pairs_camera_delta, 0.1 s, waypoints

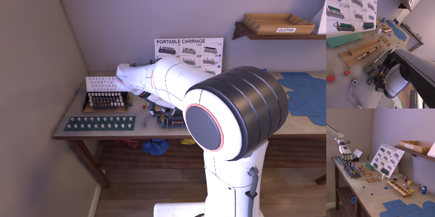R 1 31 767, 0 70 71, 96 -21 21, 1, tips 23 49 154, 28 79 156, 9 64 89, -15 60 80, -31 60 72. Base. Camera 628, 0 -71 -71

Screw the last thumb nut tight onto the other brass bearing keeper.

position x=+0 y=+1 z=-1 rotation rx=+0.2 ry=+11.8 rz=+12.2 grip=-1 thumb thumb_x=+4 thumb_y=+14 thumb_z=-6 index index_x=+1 index_y=-12 index_z=-7 middle middle_x=+0 middle_y=+0 middle_z=+0 ring ring_x=+0 ring_y=+1 ring_z=-1 little little_x=+1 little_y=-1 little_z=+0 | base forward=+0 left=+0 turn_left=+0.0
